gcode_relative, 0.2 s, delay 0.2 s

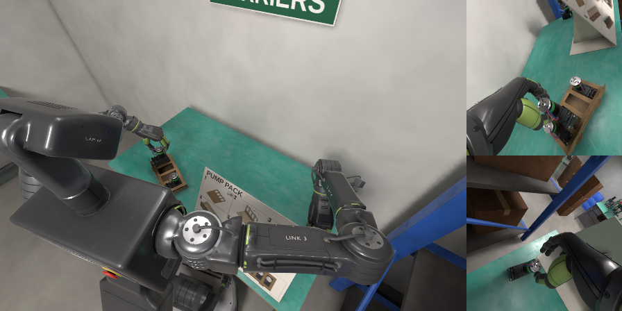R 294 -504 920, 1 1 -100, -98 -18 -1, 44, tips 15 18 124, 24 76 125, 7 77 125, -10 40 66, -21 39 59. L 414 209 966, 0 0 -100, -37 93 0, 26, tips 15 -27 124, 24 -68 125, 7 -67 125, -10 -42 56, -22 -42 51. Base. Camera -79 -357 1675, 60 25 -76, 33 -94 -5

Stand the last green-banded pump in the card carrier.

T1 G91 G1 X0.0 Y0.0 Z0.0 A0.0 B0.0 C0.0 S43.6
T2 G91 G1 X1.3 Y-5.1 Z-17.6 A4.3 B0.2 C-1.9 S11.0
